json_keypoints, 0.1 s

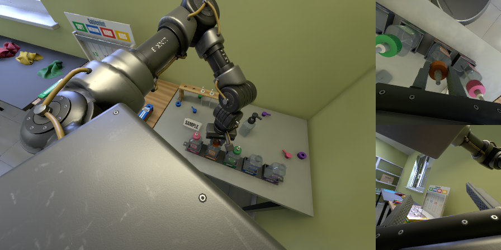R 154 172 263, 14 85 50, 78 -41 47, 110. L 398 149 131, -1 1 -100, -62 79 1, 34. Base. Head 43 56. Camera 101 48 706, 41 38 -83, 68 -73 0
{"right": {"points": [137.1, 69.7, 202.2, 103.4, 198.6, 232.1, 205.1, 145.4, 293.2]}, "left": {"points": [398.8, 147.8, 251.0, 381.0, 170.1, 131.4, 414.3, 127.6, 130.7]}, "base": [0.0, 0.0, 0.000], "head": [0.749, 0.984]}

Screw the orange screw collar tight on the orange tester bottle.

{"right": {"points": [137.5, 69.6, 202.2, 103.9, 198.5, 232.2, 205.6, 145.3, 293.2]}, "left": {"points": [399.3, 148.5, 250.9, 383.3, 165.1, 131.1, 413.1, 132.5, 130.7]}, "head": [0.748, 0.984]}
